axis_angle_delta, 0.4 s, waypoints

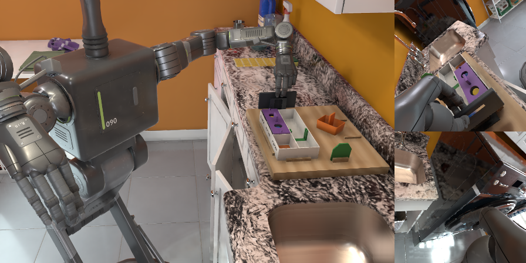R 349 -361 1265, 0 0 -100, 100 0 0, 96, tips 15 -12 123, 21 106 124, 4 106 125, -13 107 122, -28 104 102. L 213 613 1052, 2 -8 -100, -65 76 -7, 6, tips 15 -38 124, 20 -59 126, 3 -58 125, -10 -40 66, -21 -39 59. Base. Camera 819 -566 1663, -55 65 -52, 76 65 0

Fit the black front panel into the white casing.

right position: 0.1 0.0 0.0; rotation: 0.50 0.86 -0.06 0.1
left position: 0.0 0.0 -0.6; gripper: 0.0; thumb: 0.0 -1.2 -0.5; index: 0.0 0.7 -0.2; middle: 0.1 0.5 -0.2; ring: 0.0 0.0 0.0; little: 0.0 0.0 0.0
base: 0.0 0.1 0.0
